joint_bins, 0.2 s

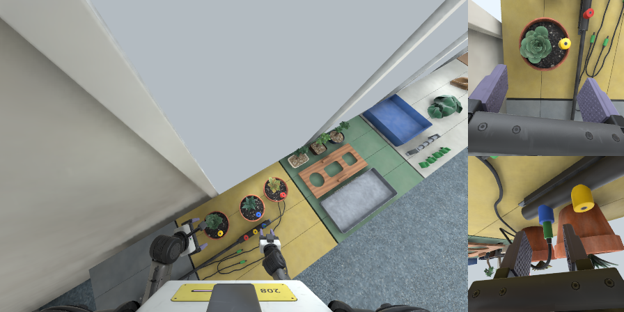R joints -42 6 -17 94 -44 -23 51, 134 -172 98, 59 -1 -81, 1 100 0, 44. L joints -45 4 -6 137 20 -79 119, 152 150 293, 17 -38 -91, -92 -39 -1, 94. Torso joints 719. Base. Head 0 69. Camera 216 0 1022, 36 0 -93, 0 -100 0

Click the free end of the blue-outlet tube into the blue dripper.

127 144 113 148 162 94 115 119 129 128 128 128 128 128 128 255 128 128 128 128 128 128
